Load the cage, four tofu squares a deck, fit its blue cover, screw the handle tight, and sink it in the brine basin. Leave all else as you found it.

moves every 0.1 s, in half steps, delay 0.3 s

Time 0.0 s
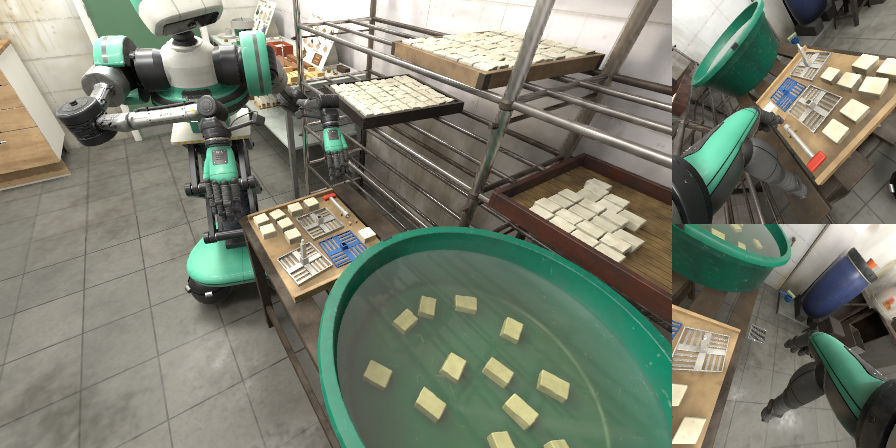C541 R434620408500600500523500403096t515488623i521606624m504606625r487607622l472604602e343581438 L492646490499600501477499597096t515512623i521394624m504394625r487393622l472396602e453622585

hold
B500499503
B499496510
B497492521
B496487533
B495483544
B495479553
B494477562
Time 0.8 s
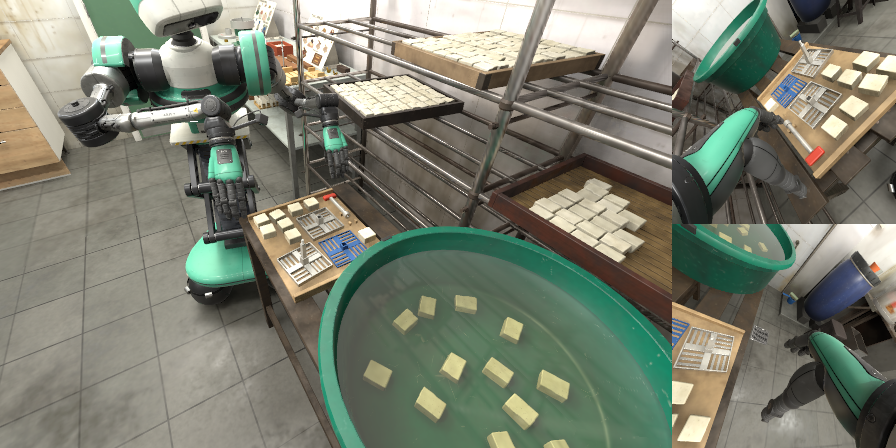C541 R437620410500600500526500404096t515488623i521606624m504606625r487607622l472604602e344581437 L492646495499600501474499596096t515512623i521394624m504394625r487393622l472396602e450622587

B494473570
B493471577
B493468581
B492468584
B492466586
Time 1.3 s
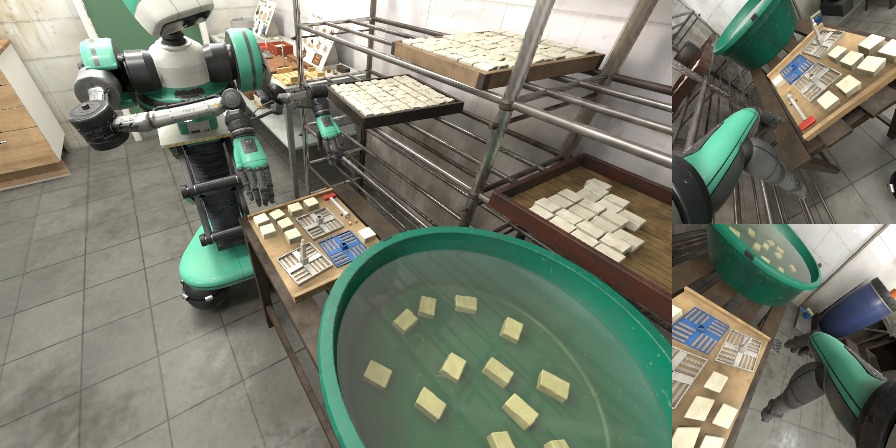C541 R450620425500600500546500411096t515488623i521606624m504606625r487607622l472604602e353581432 L486646519499600500454499589096t515512623i521394624m504394625r487393622l472396602e428622600

B492467587
B493467586
B493468583
B493469579
B493472572
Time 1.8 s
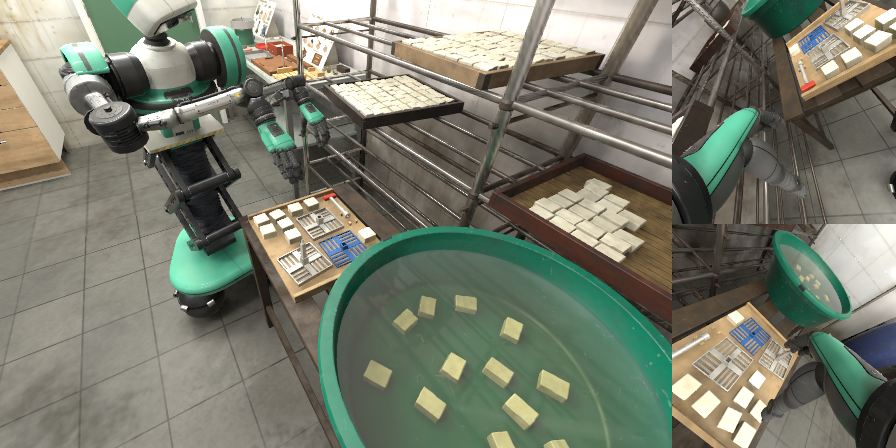C541 R462620449500600500570500428096t515488623i521606624m504606625r487607622l472604602e367581428 L470646550499600500430499572096t515512623i521394624m504394625r487393622l472396602e391622611

B493475565
B494479557
B495482548
B496486537
B497490526
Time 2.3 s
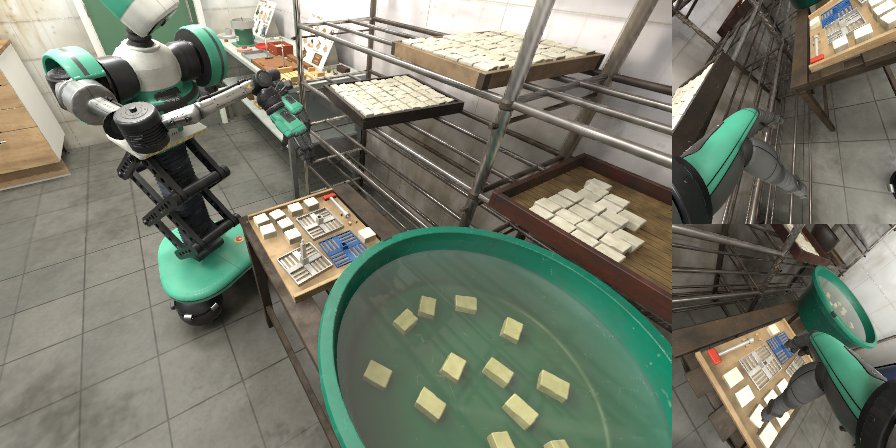C541 R467620473500600500585500448096t515488623i521606624m504606625r487607622l472604602e381581429 L449646572499600500414499552096t515512623i521394624m504394625r487393622l472396602e357622611

B499495514
B500496507
B501492509
R500500500 B503483518
B505473529
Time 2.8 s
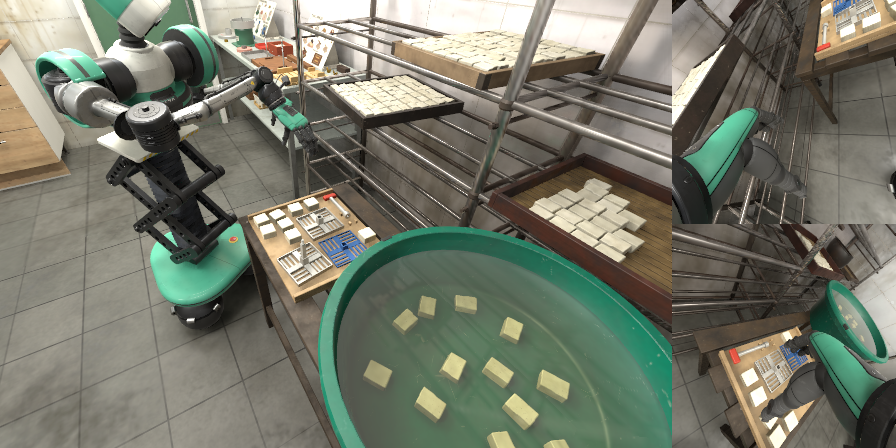C541 R468620482500600500590500457096t515488623i521606624m504606625r487607622l472604602e388581430 L440646579499600500410499543096t515512623i521394624m504394625r487393622l472396602e341622608

B506464540
B508456549
B510448558
B512442566
B513436572
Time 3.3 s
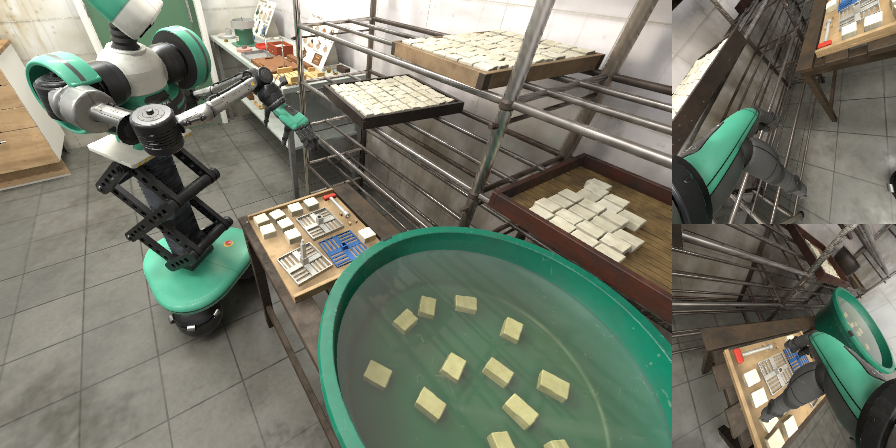C541 R467620484500600500594500466096t515488623i521606624m504606625r487607622l472604602e392581425 L431646578499600500406499534096t515512623i521394624m504394625r487393622l472396602e332622599

B515432577
B515428581
B516426583
B516425584
B517426583
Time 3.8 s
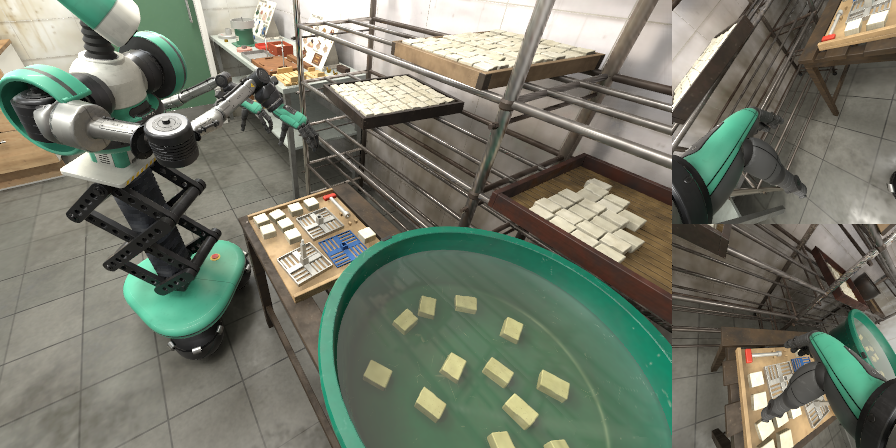C541 R466620486500600500599500489096t515488623i521606624m504606625r487607622l472604602e406581412 L408646569499600500401499511096t515512623i521394624m504394625r487393622l472396602e308622567

B516429581
L502500501 B515432577
B513436573
B511441567
B510448559
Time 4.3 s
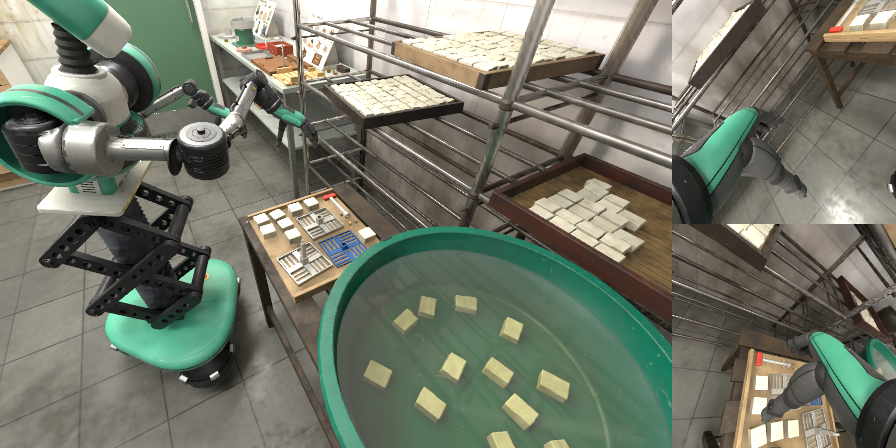C541 R464620489500600500598500518096t515488623i521606624m504606625r487607622l472604602e427581400 L385646551499600500402499482096t515512623i521394624m504394625r487393622l472396602e289622521

B509455550
B507463541
B504472531
B503482520
hold
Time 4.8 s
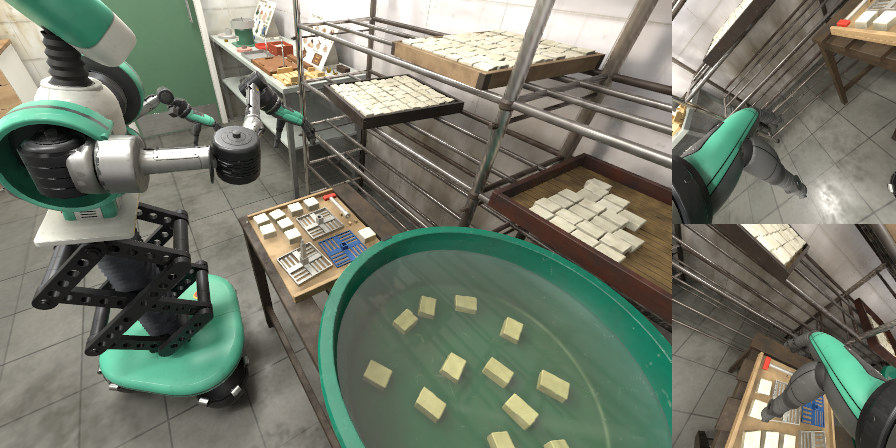C541 R462620490500600500593500538096t515488623i521606624m504606625r487607622l472604602e446581396 L372646535499600500408499462096t515512623i521394624m504394625r487393622l472396602e284622483

hold
hold
hold
hold
hold
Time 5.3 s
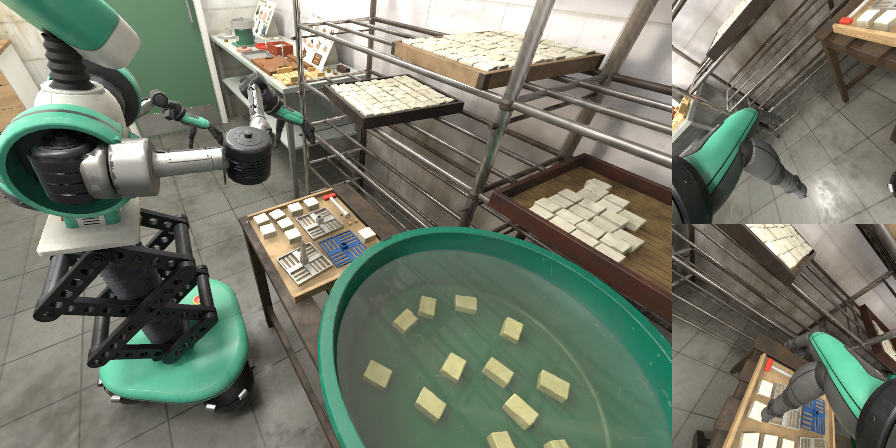C541 R462620491500600500591500542096t515488623i521606624m504606625r487607622l472604602e451581396 L369646531499600499410499457096t515512623i521394624m504394625r487393622l472396602e284622473

hold
hold
E499500
E484500
E456500
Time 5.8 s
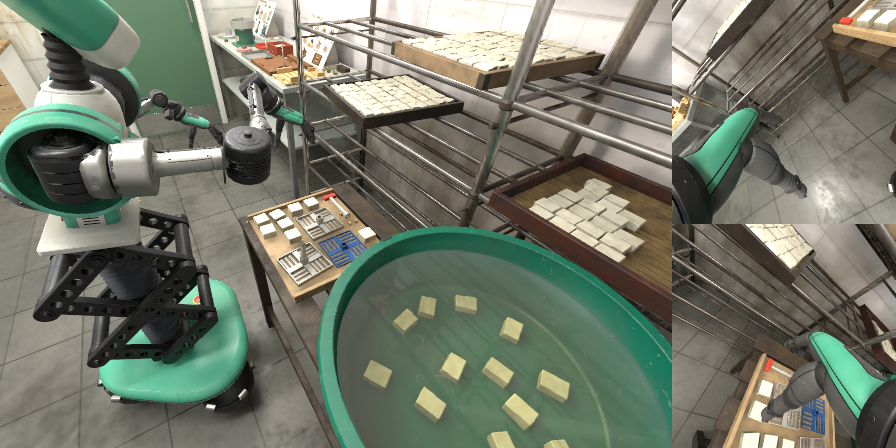C541 R462620491500600500591500542096t515488623i521606624m504606625r487607622l472604602e451581396 L369646531499600499409499457096t515512623i521394624m504394625r487393622l472396602e284622473

E420500
E389500
E369500
E367500
E382500
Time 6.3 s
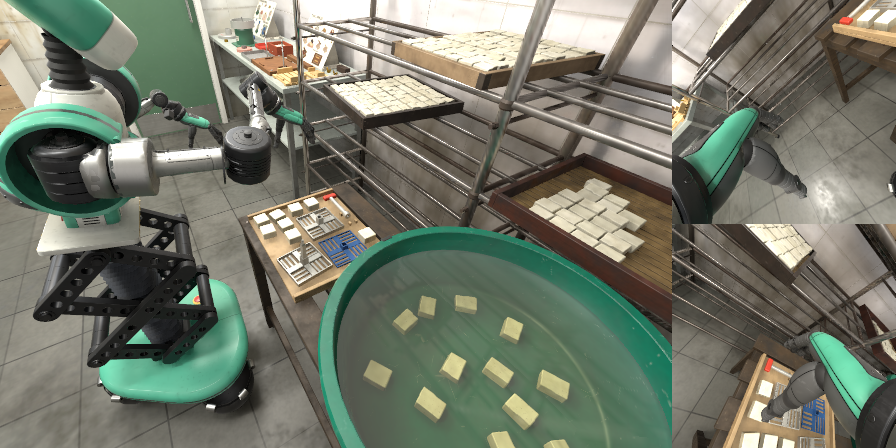C541 R462620491500600500591500542096t515488623i521606624m504606625r487607622l472604602e451581396 L369646531499600499409499457096t515512623i521394624m504394625r487393622l472396602e284622473

E413500
hold
hold
hold
hold
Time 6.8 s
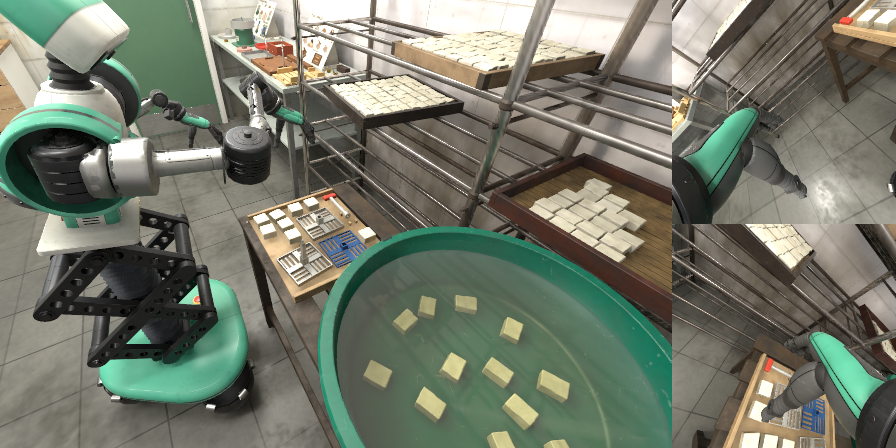C541 R462620491500600500591500542096t515488623i521606624m504606625r487607622l472604602e451581396 L369646531499600499409499457096t515512623i521394624m504394625r487393622l472396602e284622473

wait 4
Ri501500500r500494501l500499500
Ri502500500m501500500r500467498l502482507
Rm502500500r502439474l505451500
Rr502446453l507438474
Ri501500500r504471452l505458454
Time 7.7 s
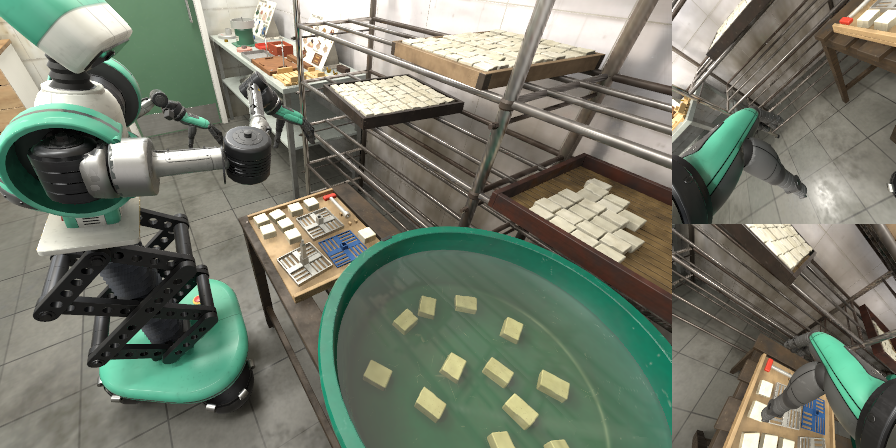C541 R462620491500600500591500542096t515488623i521606624m504606625r487605622l472604602e451581396 L369646531499600499409499457096t515512623i521394624m504394625r487393622l472396602e284622473

Rr502494474l503487462
Rr500499492l501500483
Rr500500495l501500494
R500504492t500505501i500492501m500495500l500500496
R500516478t500510501i500486501m500489500
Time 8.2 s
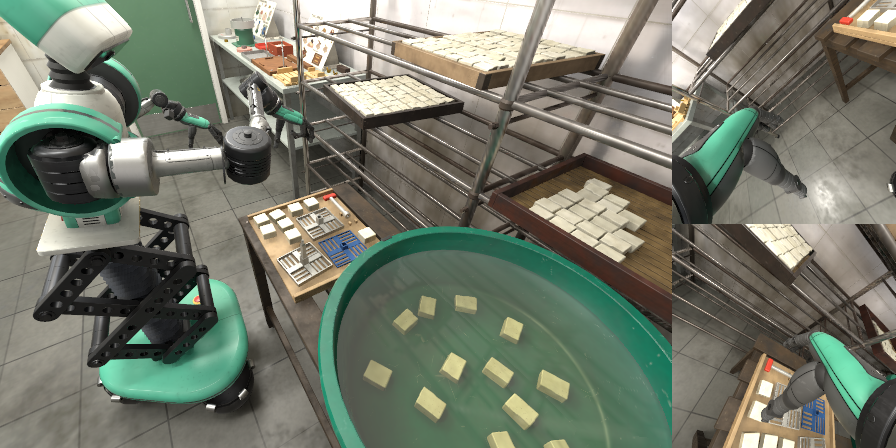C541 R462620491500600500591500542096t515488623i524605624m506606625r490540571l478539566e451581396 L369646531499600499409499457096t515512623i521394624m504394625r487393622l472396602e284622473

R500532457500498500500t500511501i500486500m500488500l500500499
R501550433500496500500t500513500i500489500m500488500
R500564413500496500500t500512500i500488500m500488500
R501576398500496502500t500512500i500494500m500488500e514534397
R500580394500496502500t500506500i500495500m500495500e508530392
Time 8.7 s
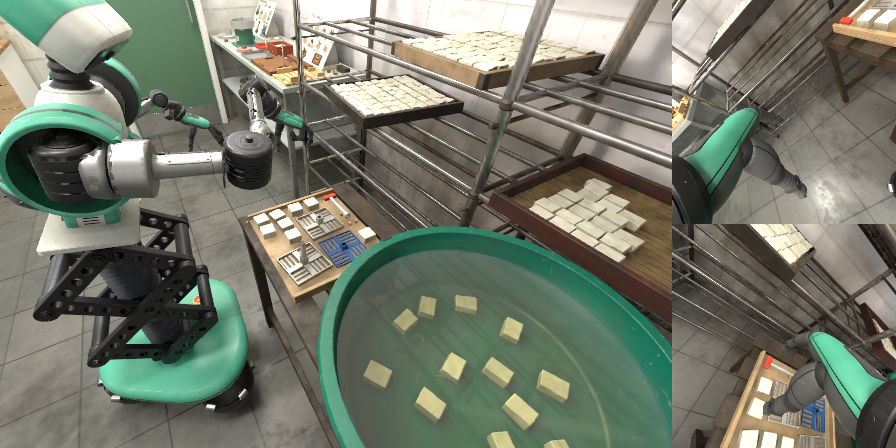C541 R462623487500600500590500543082t515497624i524592625m506596625r490540566l478539560e453583392 L369646531499600499409499457096t515512623i521394624m504394625r487393622l472396602e284622473

R500580394500496500500t500504500m501495500e499526390
R500580394500496500500t500502500m500498500e490526390
R500578394500496500500t501514499i500493500m500492499r500501498l500500498e482518391
R499580396500494502500t500501500i500499500m500499500r500501500l501500500e477516396
R500574404t500499500i500501500e473510407
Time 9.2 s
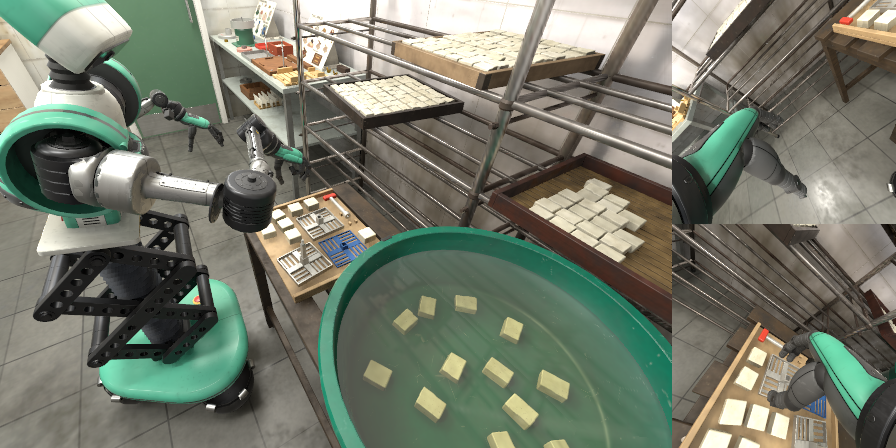C541 R462642462500600500589500546056t515511624i524581625m506582625r490540566l479539560e456592366 L369646531499600499409499457096t515512623i521394624m504394625r487393622l472396602e284622473

R500566423498496502500r500500501l500500501
R500552455
R499538482
hold
R500506498
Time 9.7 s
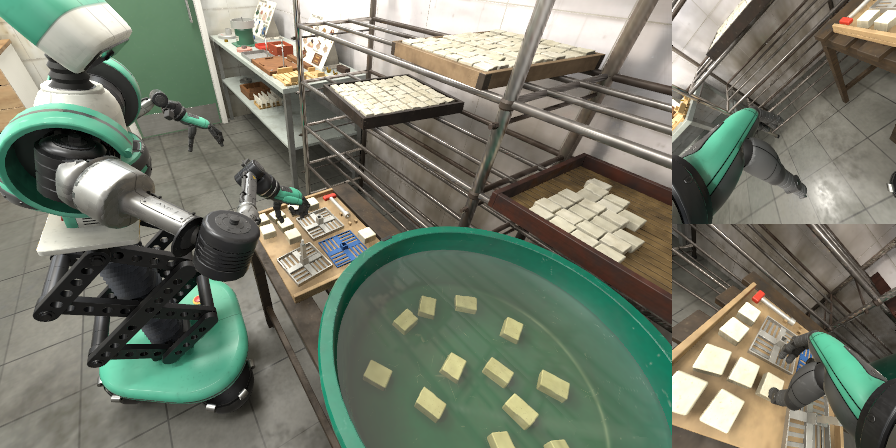C541 R462660438500600500587500549050t515515624i524579625m506580625r490540566l479539560e450595342 L369646531499600499409499457096t515512623i521394624m504394625r487393622l472396602e284621473

hold
hold
R500514498
R500528498
R500534498
R500530498500498500500
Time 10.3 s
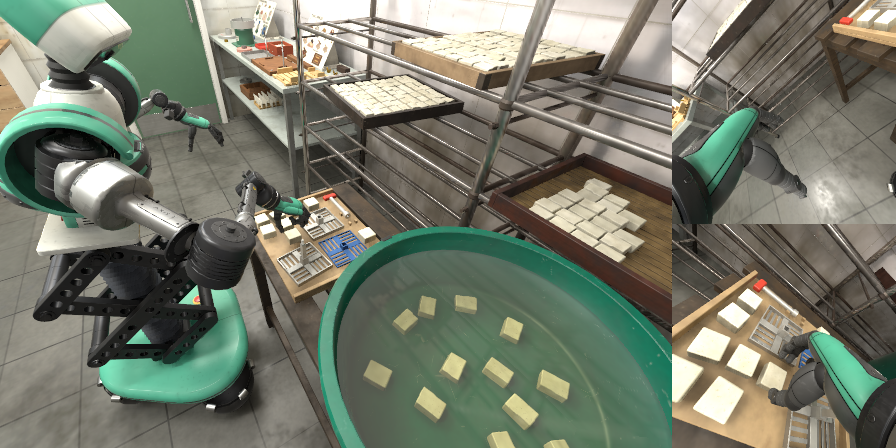C541 R462665436500600500587500550051t515514624i524580625m506580625r490540566l479539560e449597340 L369646531499600499409499457096t515512623i521394624m504394625r487393622l472396602e284621473

R500520498
hold
hold
Rt500504500i500497500m500497500
Rt500506500i500495500m500495500
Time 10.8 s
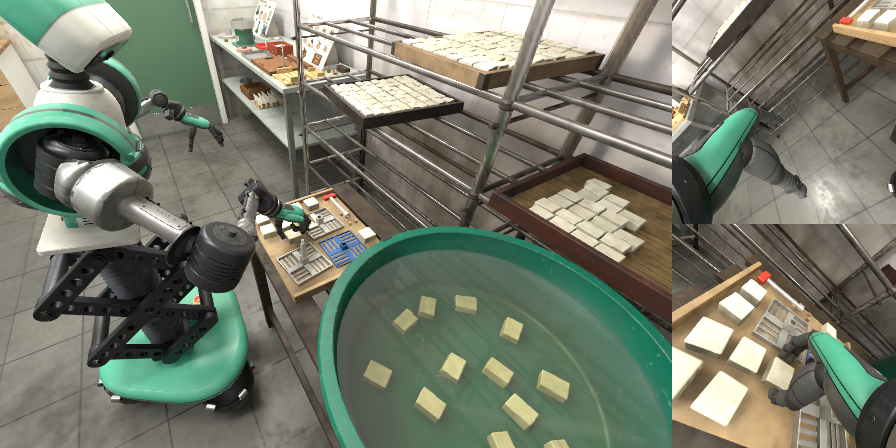C541 R463672435500600499586501551051t515514624i524580625m506580625r490540566l479539560e448599341 L369646531499600499409499457096t515512623i521394624m504394625r487393622l472396602e284621473

Ri500495500m500495500
Rt500504500i500495500m500495500
Rt499500500i500499500m500499500
Rt500502500i500499500r500500498l500500499
Rl500500498
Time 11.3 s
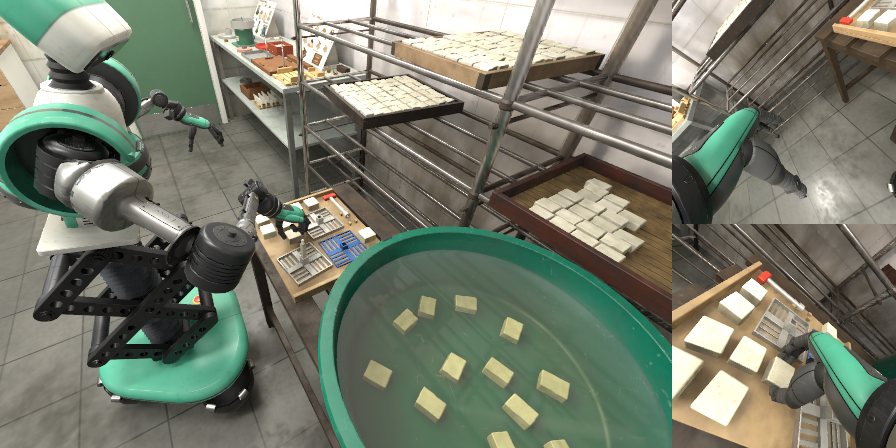C541 R463672435500600499586501551042t515518624i524575626m506575626r490540566l479539560e448599341 L369646531499600499409499457096t515512623i521394624m504394625r487393622l472396602e284621473

Rt500504500i500498500m500498500r500500497
Rm500498499l501501498
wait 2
R498480500t500503499
R496462497500504498500
R490452488502518498500e503484493
R482460476500534500500
R475472469500554500500
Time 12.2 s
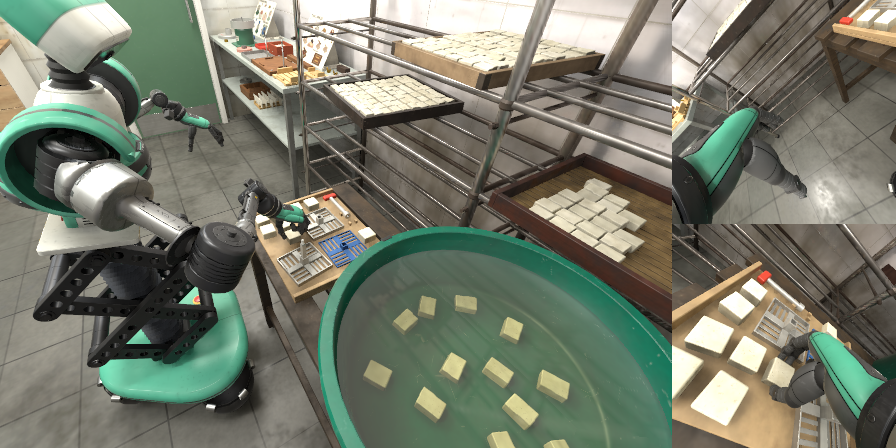C541 R462671435500600499586501551040t515519625i524574626m506574625r490540563l479540557e448599340 L369646531499600499409499457096t515512623i521394624m504394625r487393622l472396602e284622473

R472486466500568502500
R473494462500574500500e498530530
R478496457498574502500e498528530
R486494455498576500500e497528526
R493494452498576502500e492528519
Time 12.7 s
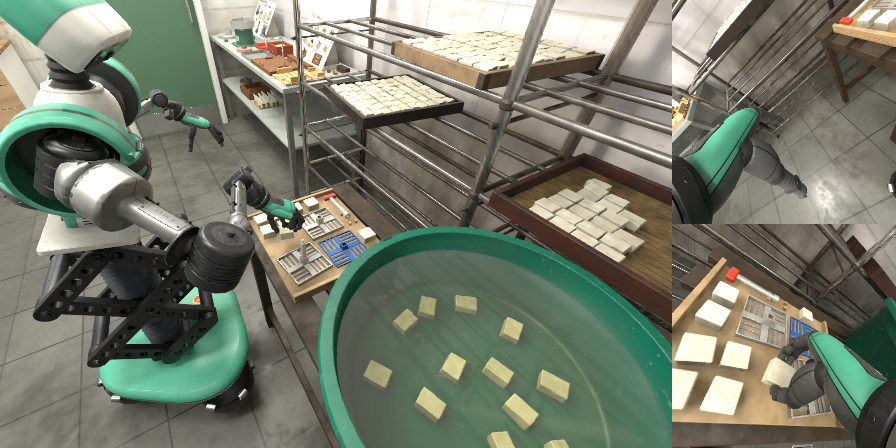C541 R458663429500600501598500519039t515520624i524574626m506574625r490540563l479540557e448600341 L369646531499600499409499457096t515512623i521394624m504394625r487393622l472396602e284622473

R503494452498576500500e493520515
R511496451498576502500e512486514
R512498458498572500500e528454522
R513498464498564500500e533444520
R511506472498544500500e519466510
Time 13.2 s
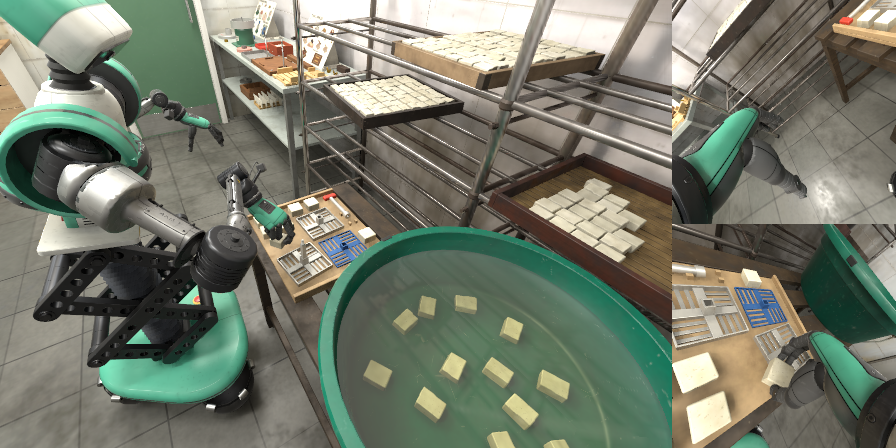C541 R455661418500600501590500456039t515520624i524574626m506574625r490540563l479540557e447606346 L369646531499600499409499457096t515512623i521394624m504394625r487393622l472396602e284622473

R508514479500522502500e504490499
R504512489500508502500
hold
hold
hold
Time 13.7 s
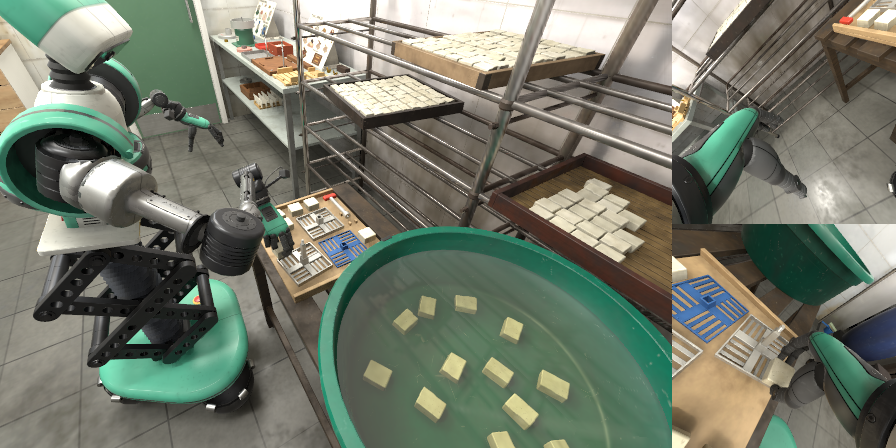C541 R458663410500600500562500421039t515520624i524574626m506574625r490540563l479540557e451598348 L369646531499600499410499457096t515512623i521394624m504394625r487393622l472396602e284622473

R511510498
R521520496
R523526496t501502500i500498499m500499500
R517526497
R506528499
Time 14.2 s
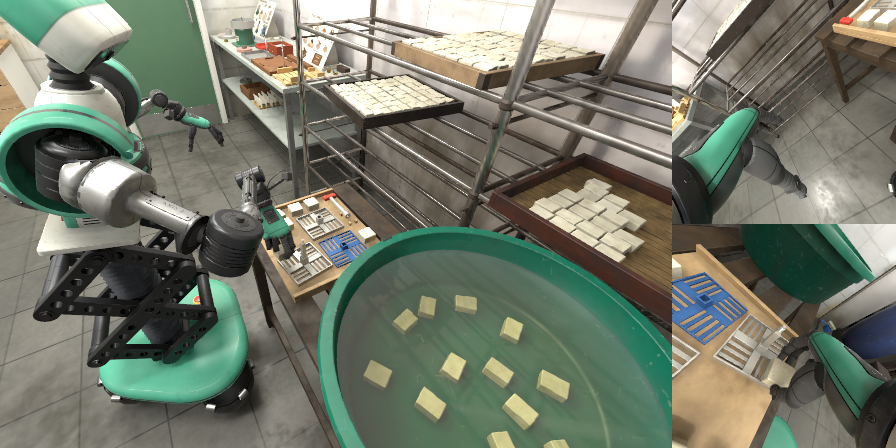C541 R460665409500600500561500421039t515520624i524574626m506574625r490540563l479540557e451598348 L369646531499600499409499457096t515512623i521394624m504394625r487393622l472396602e284622473

R500526498
Rt500501500i500499500
R500504500t500499500i500501500m500501500
Ri500502500m500502500
R500500500t500498500i500503500m500503500
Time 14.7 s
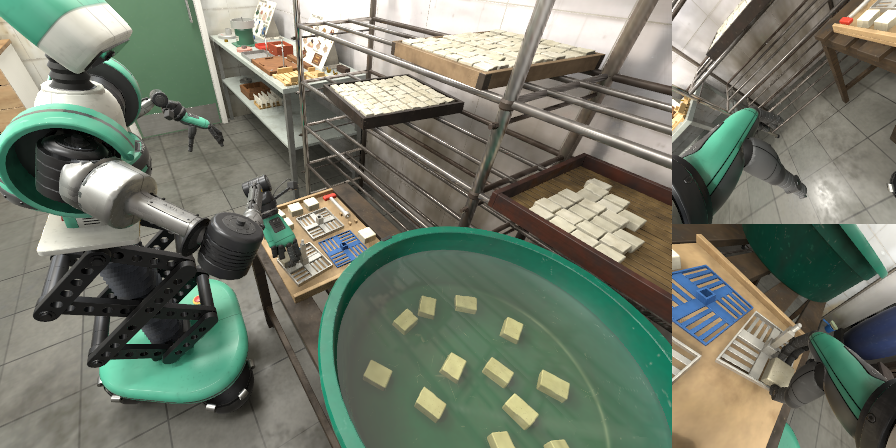C541 R462671409500600500561500421039t516520624i524573625m506574625r490540563l479540557e450600348 L369646531499600499409499457096t515512623i521394624m504394625r487393622l472396602e284622473

Rt500497500i500503500m500503500
Rt500497500
Ri500502500r500500501l500500501
R500496500m500501500r500500502l500500502
R500480500
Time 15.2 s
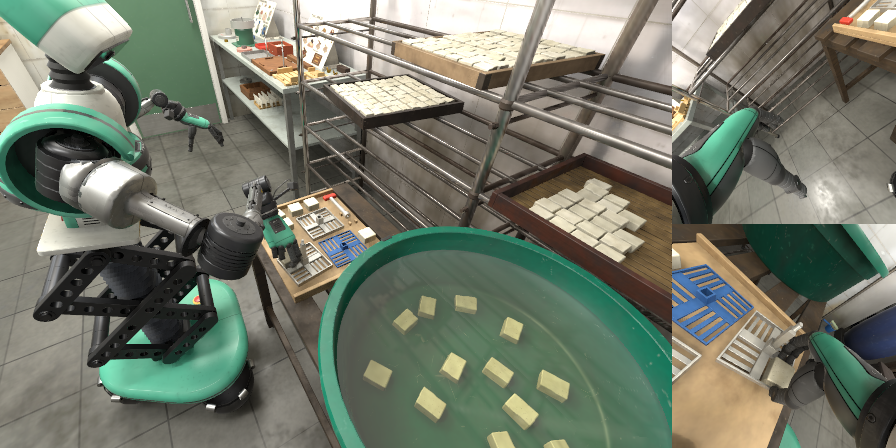C541 R462671409500600500561500421046t515516624i524577625m506578625r490540563l479540557e450600348 L369646531499600499409499457096t515512623i521394624m504394625r487393622l472396602e284622473

R500456500r500500502
R502424500l500499501e510468490
R502398500e518444493
R513380505e524416501
R526380511498496500500t500498500i500502500m500501500e525398507
R545406521498478500500e519400508
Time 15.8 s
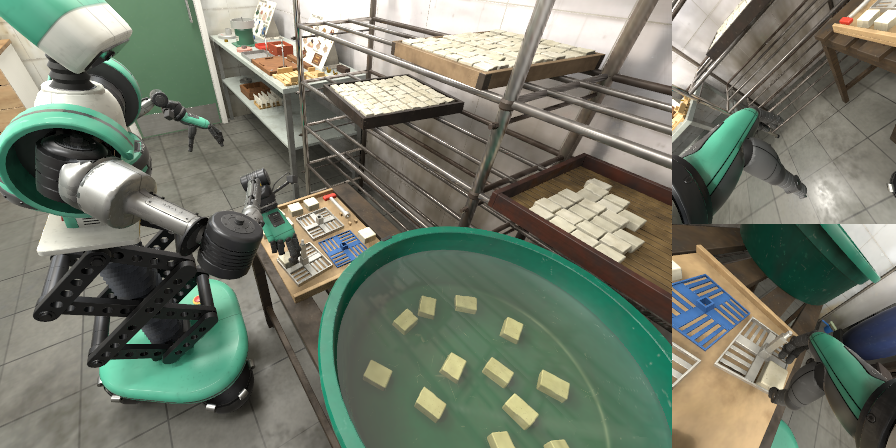C541 R462663409500600500561500421048t515516624i524578625m506578625r490540566l479540559e451597347 L369646531499600499409499457096t515512623i521394624m504394625r487393622l472396602e284622473

R560442528500458502500i500501500m500501500e508424500
R576472531500440502500e500452490
R585488534500430500500
R595496538500424498500
R604500544500422498500
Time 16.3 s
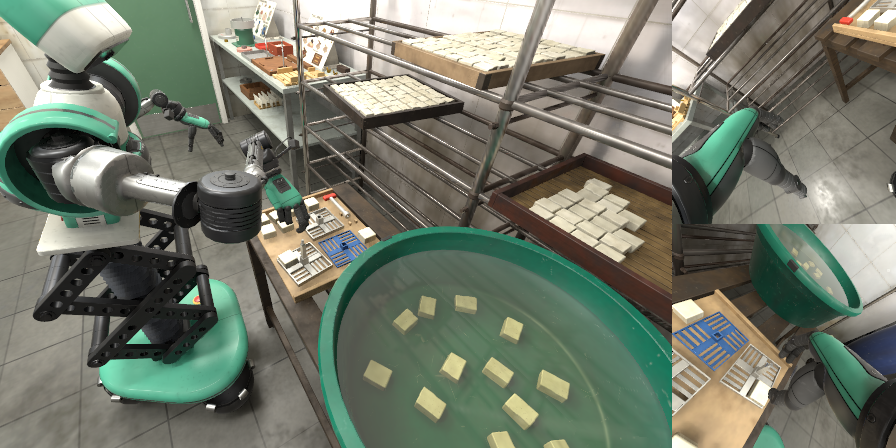C541 R470639412500600500572500430051t515514624i524580625m506579625r490540566l479539559e456576347 L369646531499600499409499457096t515512623i521394624m504394625r487393622l472396602e284622473

R609500545502424498500
R609500547502424498500
R604500544502424498500
R594502540502422498500
R579506533502424498500
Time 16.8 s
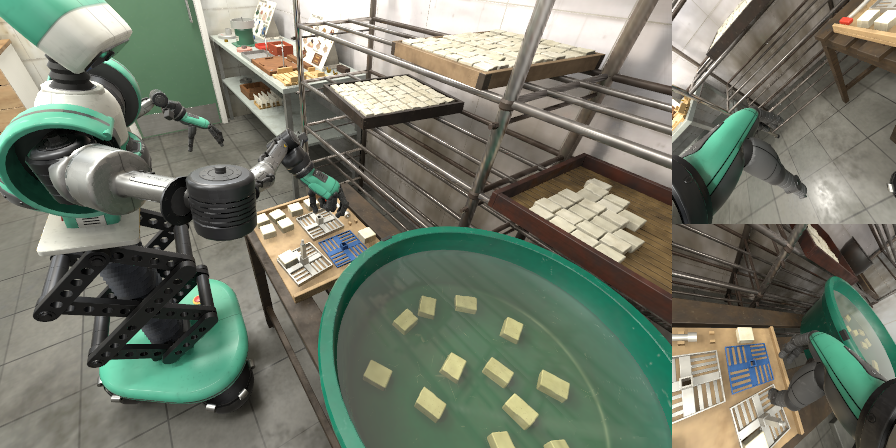C541 R494638423499600499599501486051t515514624i524580625m506580625r490540566l479539559e455572344 L369646531499600499410499457096t515512623i521394624m504394625r487393622l472396602e284622473

R566516527502432498500e505508517
R559540523502456498500e508518534
R555560523e509528549
R535576517502496498500e506536542
R517578509
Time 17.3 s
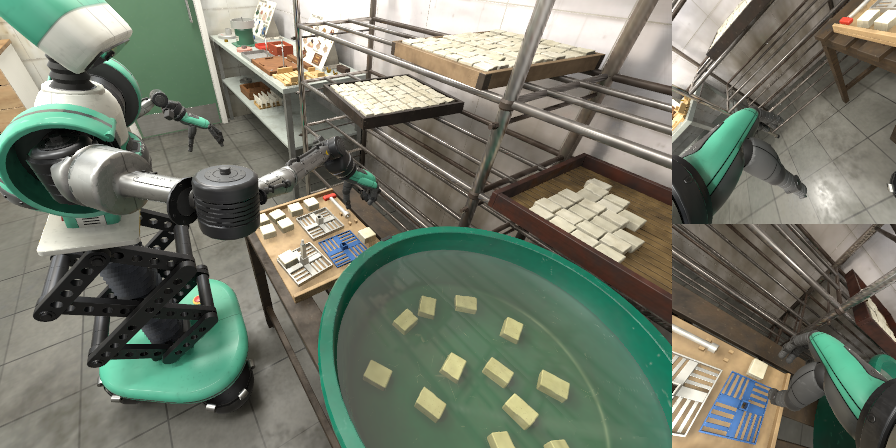C541 R516639432499600499588502548051t515514624i524580625m506580625r490540566l479539559e456574347 L369646531499600499409499457096t515512623i521394624m504394625r487393622l472396602e284622473

R504578501
R500572500
R498562498
R498548502
R500528500
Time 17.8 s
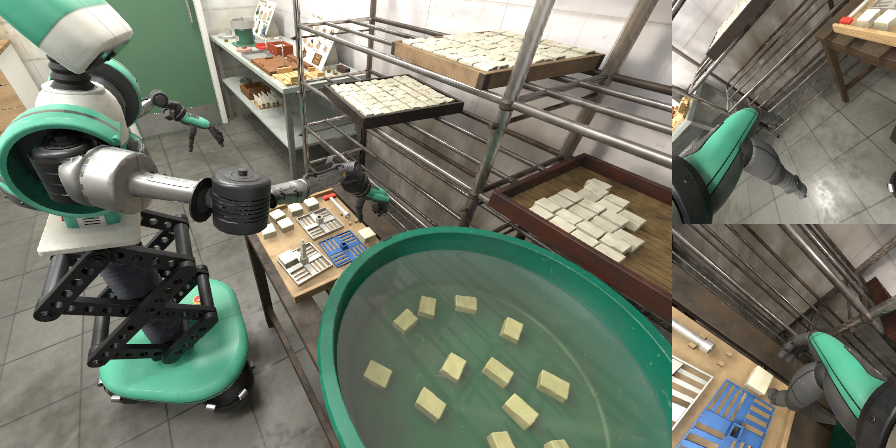C541 R524656436500600500583501555051t515514624i524580625m506580625r490540566l479539559e457582356 L369646531499600499410499457096t515512623i521394624m504394625r487393622l472396602e284622473

hold
hold
hold
R498512502500504500500
R497526504500506500500
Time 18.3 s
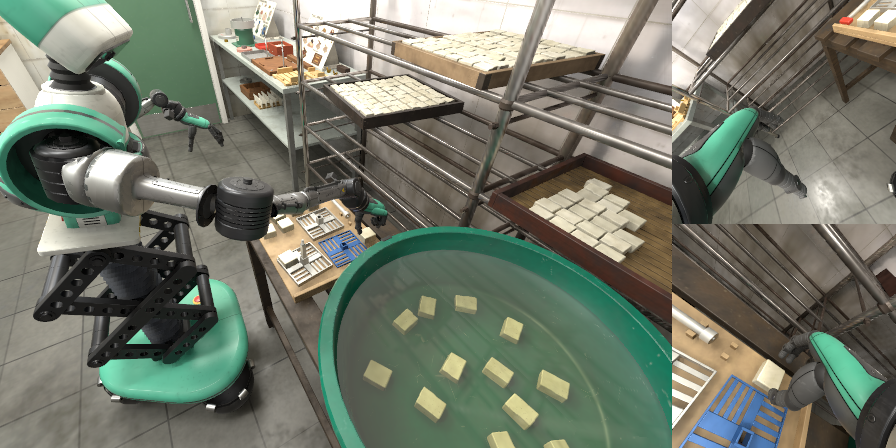C541 R524666436500600500583500555051t515514624i524580625m506580625r490540566l479539559e456587358 L369646531499600499409499457096t515512623i521394624m504394625r487393622l472396602e284622473

R495534503500508500500
R498530502500508500500
R498518502e500502510
Re501496506
hold
Rt500503500i500497500m500498500
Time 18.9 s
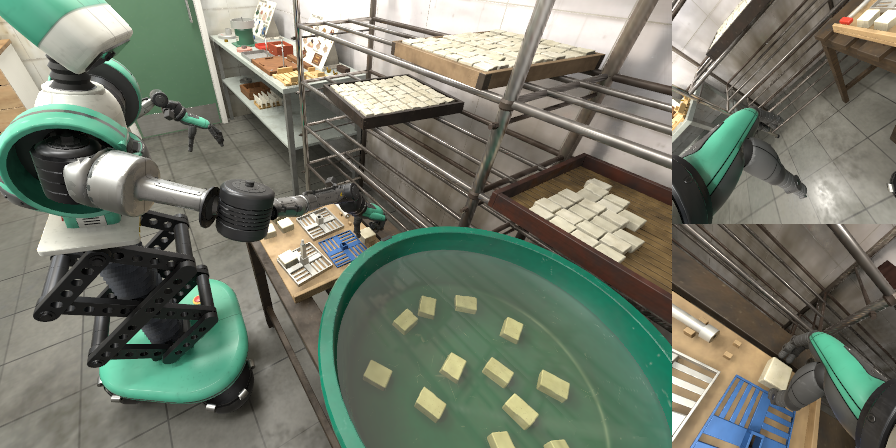C541 R523672436500600500586500551051t515514624i524580625m506580625r490540566l479539559e456590361 L369646531499600499409499457096t515512623i521394624m504394625r487393622l472396602e284622473

Rt500505500i500495500m500495500
Rt500505500
Rt500504500i500495500m500495500
Rt499504500i500496500m500495500
Rt500501500i499500500m500499500
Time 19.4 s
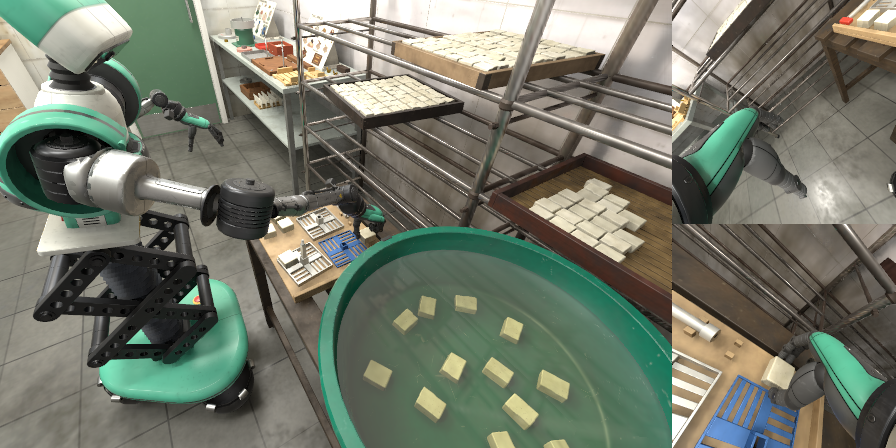C541 R523672436500600500586500550046t515516624i524577625m506577625r490540566l479539559e456589361 L369646531499600499409499457096t515512623i521394624m504394625r487393622l472396602e284622473

Rt500502500r500500499l500500499
Rr500500498l500500498
Rt500504500i500498500m500498500r500500497
Rl501501498
hold
Rt500503499
